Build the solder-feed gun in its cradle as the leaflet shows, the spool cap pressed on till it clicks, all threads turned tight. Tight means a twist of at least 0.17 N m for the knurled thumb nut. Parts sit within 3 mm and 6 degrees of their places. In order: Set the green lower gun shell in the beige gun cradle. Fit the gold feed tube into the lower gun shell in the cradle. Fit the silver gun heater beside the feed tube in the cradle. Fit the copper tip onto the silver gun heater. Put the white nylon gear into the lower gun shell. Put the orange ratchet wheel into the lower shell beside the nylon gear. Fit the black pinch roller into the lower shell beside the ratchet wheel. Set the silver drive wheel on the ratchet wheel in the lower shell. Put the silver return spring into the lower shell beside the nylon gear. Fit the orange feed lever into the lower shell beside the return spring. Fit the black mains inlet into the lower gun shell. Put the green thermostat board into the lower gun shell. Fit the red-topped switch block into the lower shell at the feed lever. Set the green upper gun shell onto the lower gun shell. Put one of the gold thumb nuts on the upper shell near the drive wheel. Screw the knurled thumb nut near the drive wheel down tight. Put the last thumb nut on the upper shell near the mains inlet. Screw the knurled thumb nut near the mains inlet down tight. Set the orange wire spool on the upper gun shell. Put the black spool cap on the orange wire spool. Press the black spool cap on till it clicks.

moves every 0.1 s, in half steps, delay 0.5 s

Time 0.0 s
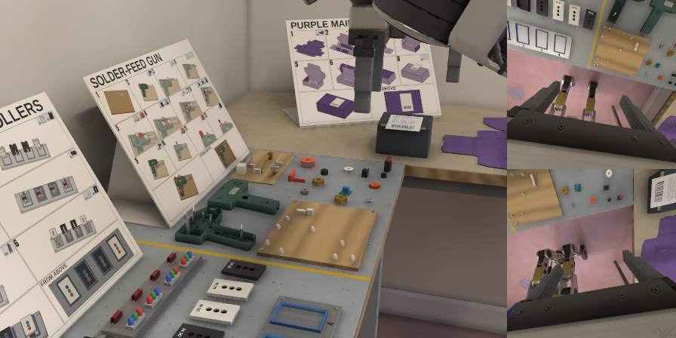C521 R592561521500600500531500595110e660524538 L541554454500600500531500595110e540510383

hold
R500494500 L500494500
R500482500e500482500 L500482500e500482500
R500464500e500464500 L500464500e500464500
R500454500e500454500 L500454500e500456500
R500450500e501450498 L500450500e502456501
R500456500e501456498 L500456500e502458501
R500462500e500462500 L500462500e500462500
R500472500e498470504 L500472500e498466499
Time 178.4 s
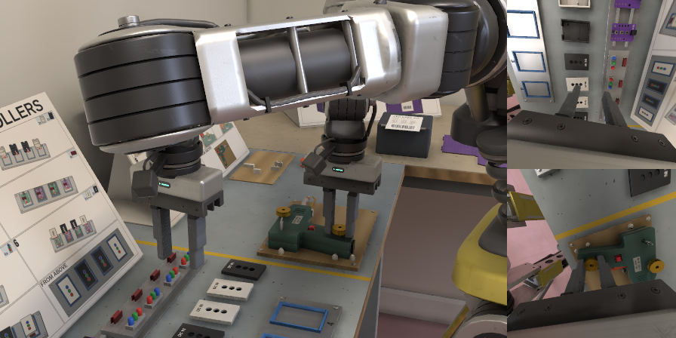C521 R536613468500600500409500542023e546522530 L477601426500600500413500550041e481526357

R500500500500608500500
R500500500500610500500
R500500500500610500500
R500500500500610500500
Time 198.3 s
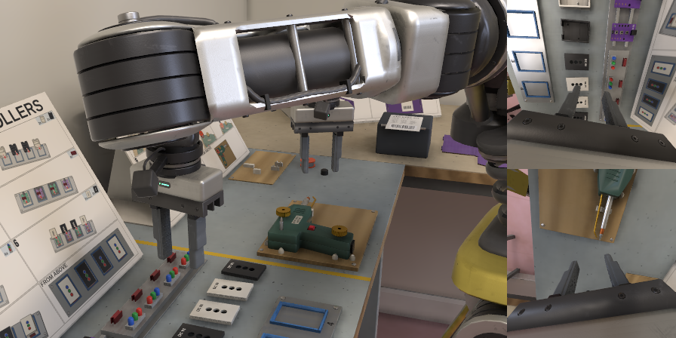C521 R533608530500600500401500489047e600550559 L477601426500600500413500550041e481526357

R497522598500494500500
R497526573500494500500
R498528547
R499520522503498499500
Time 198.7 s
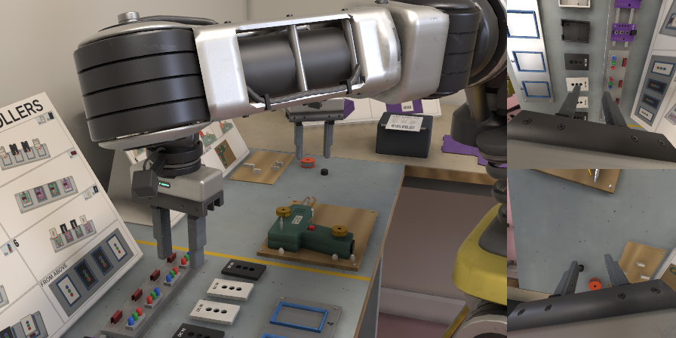C521 R533611554500600499401500485047e604547560 L477601426500600500413500550041e481526357

hold
hold
hold
hold
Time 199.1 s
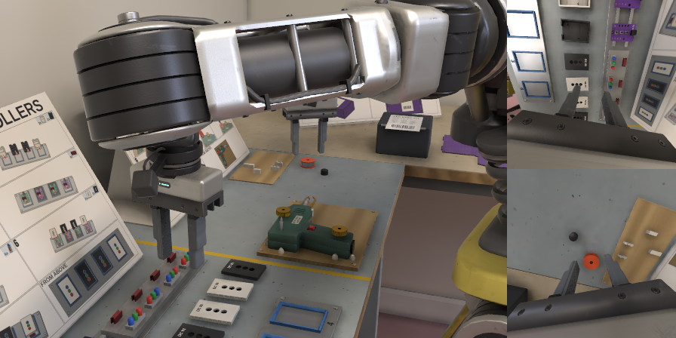C521 R532616571500600499402500482047e602548559 L477601426500600500413500550041e481526357

R502512501499500502500
R502522501
R502524501
R501520498
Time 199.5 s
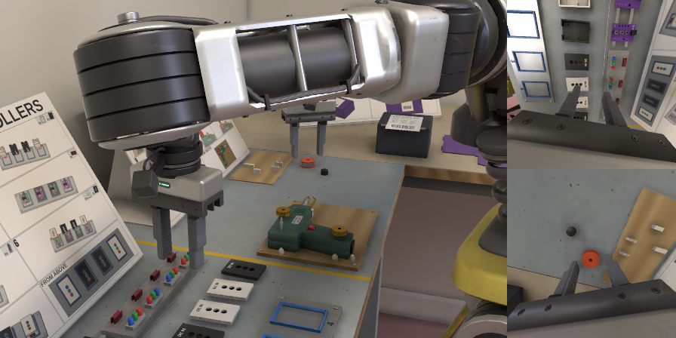C521 R532617572500600500402500481047e602548559 L477601426500600500413500550041e481526357

R500512500
hold
hold
R501500498500498500479
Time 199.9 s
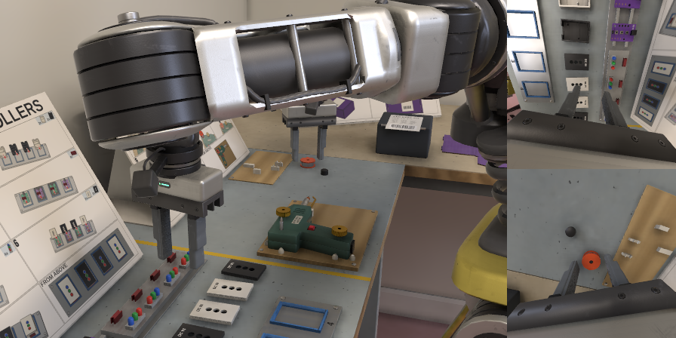C521 R532621572500600499402500481047e602550559 L477601426500600500413500550041e481526357

hold
R500500500
hold
hold
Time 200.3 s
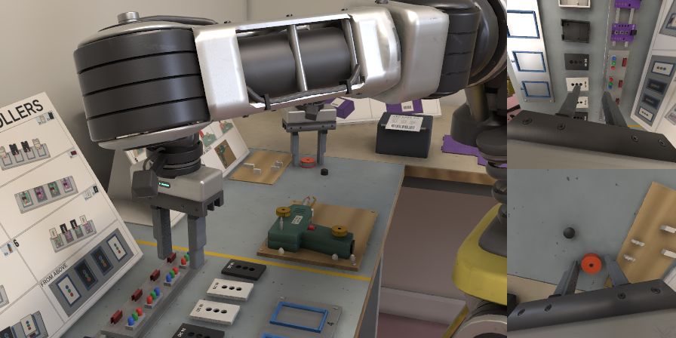C521 R532622572500600500402500481047e601550559 L477601426500600500413500550041e481526357

R500500500500500500495
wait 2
R499474497
R497450488
R491446454
R483456417500502500500
R478466400e484490501
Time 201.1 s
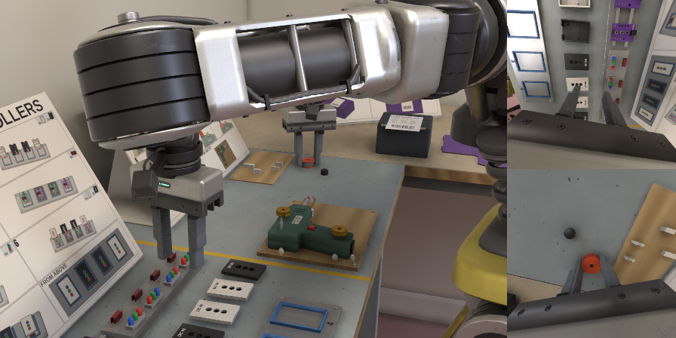C521 R532622572500600500402500480031e601550559 L477601426500600500413500550041e481526357

R478474395e475500497
R481482394e466508493
R479486393
R478486395
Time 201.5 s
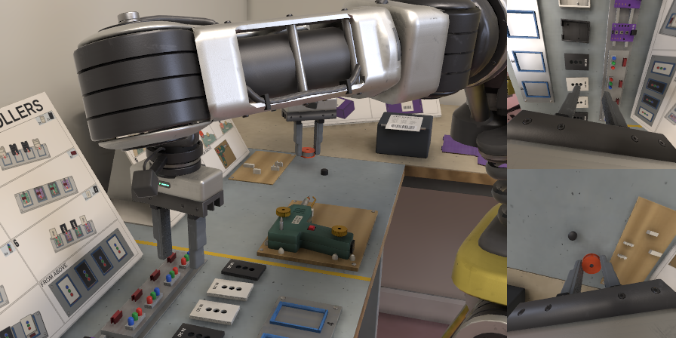C521 R531613565499600500402499480031e602548560 L477601426500600500413500550041e481526357

R478488395
R479490393
R479492393
R479492393
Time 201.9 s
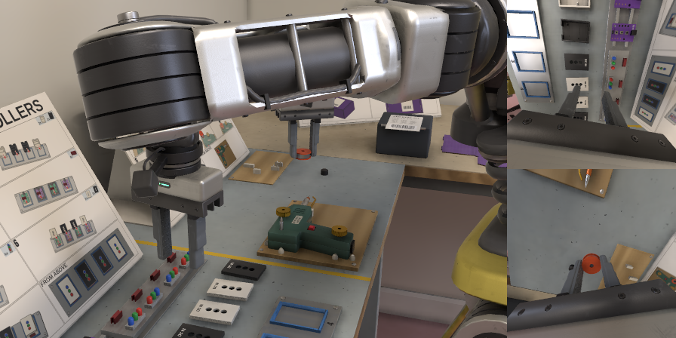C521 R526608541500600500402500481031e595548558 L477601426500600500413500550041e481526357

R479492393
R479494393498502499500
R478496395
R478498395500500500500
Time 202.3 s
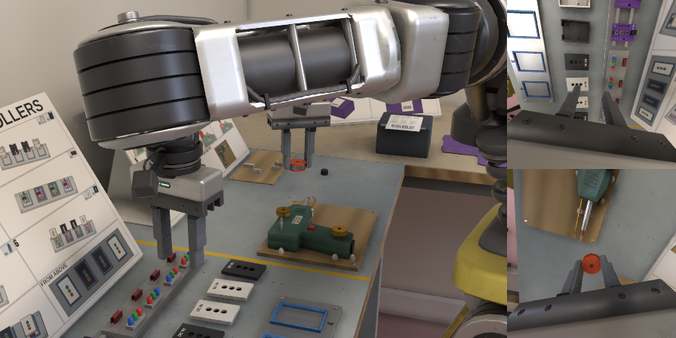C521 R522605518500600500402500481031e582552553 L477601426500600500413500550041e481526357

R480502400
R485510427
R492516456
R496512480
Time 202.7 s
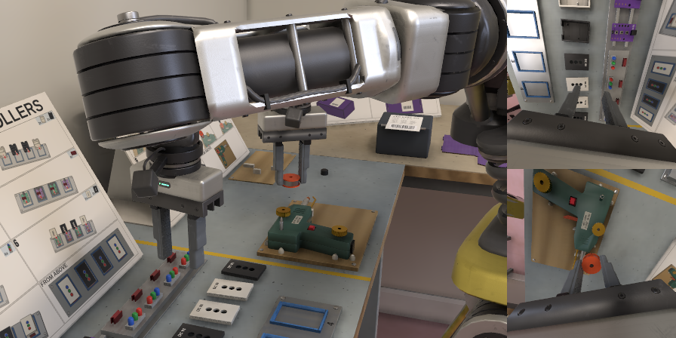C521 R517604494500600500402500482031e566556542 L477601426500600500413500550041e481526357

hold
R500500500
hold
R500500500
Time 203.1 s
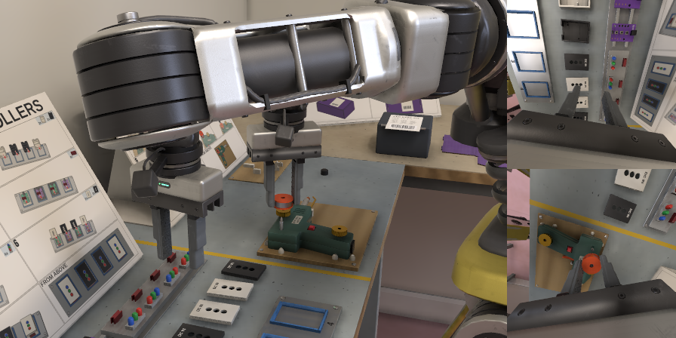C521 R513605475500600500402500482031e557559531 L477601426500600500413500550041e481526357

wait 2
R500502500500502500500
R500504500
R500512500
R500520500
R500524500
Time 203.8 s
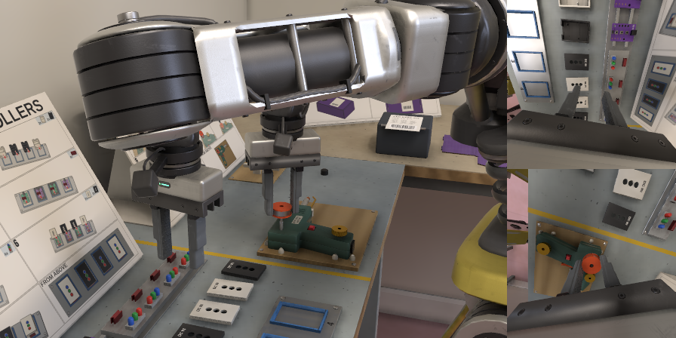C521 R513606474500600500402500482031e557559531 L477601426500600500413500550041e481526357

R502520501
R502516501
R500512500
hold
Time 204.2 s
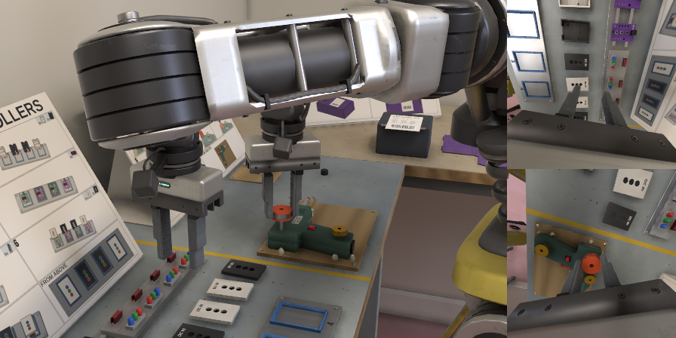C521 R513609474500600500402500483031e557560531 L477601426500600500413500550041e481526357

hold
hold
R500500500500500500510
R500500500500500500505
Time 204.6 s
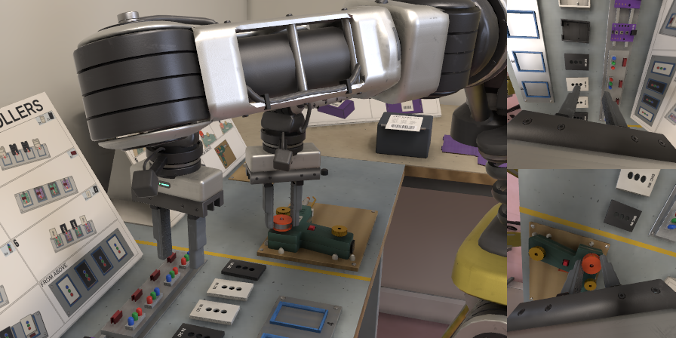C521 R513612474500600500402500483031e558562530 L477601426500600500413500550041e481526357

hold
hold
hold
hold
R500472500
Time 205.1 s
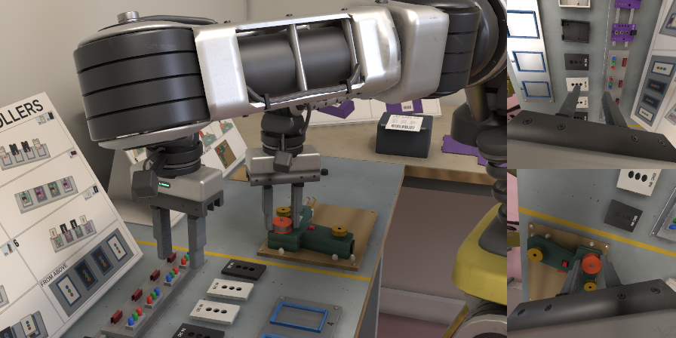C521 R513613474500600500402500483041e558562530 L477601426500600500413500550041e481526357

R503448508
R515460544
R527484585501500498494
R533500604
R533506604
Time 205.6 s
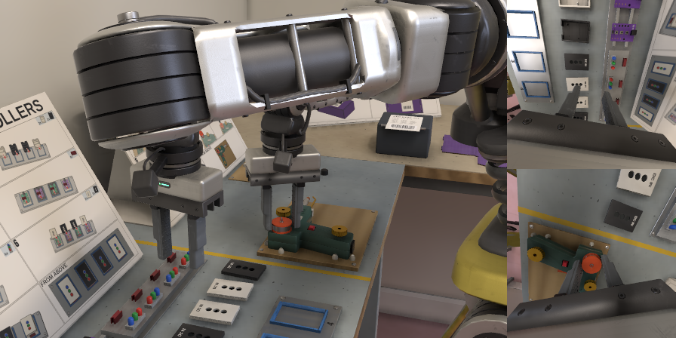C521 R513612474500600500402500483036e557561531 L477601426500600500413500550041e481526357

R533508604
R533510604500498500500
R533512604e580476546
R533514604
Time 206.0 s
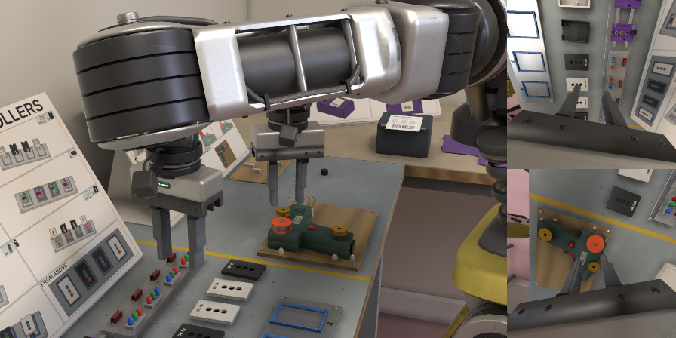C521 R517605487500600500402500483030e567557542 L477601426500600500413500550041e481526357

R533514604
R533516604
R533516604
R532518603
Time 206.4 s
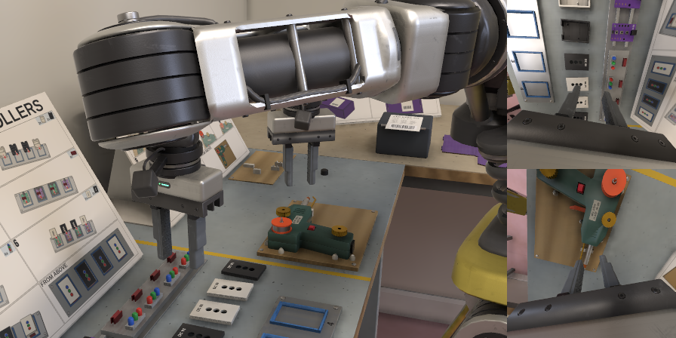C521 R524607510500600500402500482030e585553554 L477601426500600500413500550041e481526357

R531522600
R530524593500498500500
R524526573
R516524547
